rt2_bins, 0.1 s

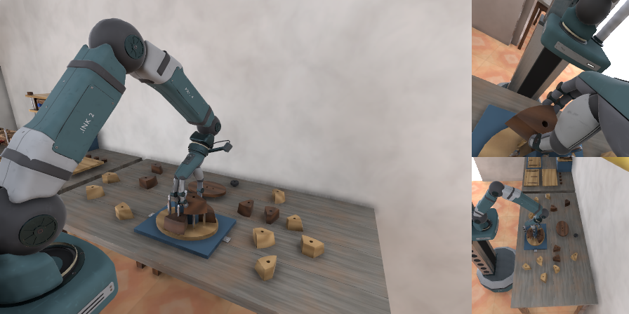R 432 -78 143, -6 -13 -99, -95 33 1, 43, tips 15 15 125, 25 75 126, 6 73 125. Base. Camera -127 -432 514, 88 34 -34, 37 -93 3

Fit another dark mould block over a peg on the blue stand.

0 128 128 126 128 129 128 178 128 128 128 128 128 128 128 128 128 128 128 128
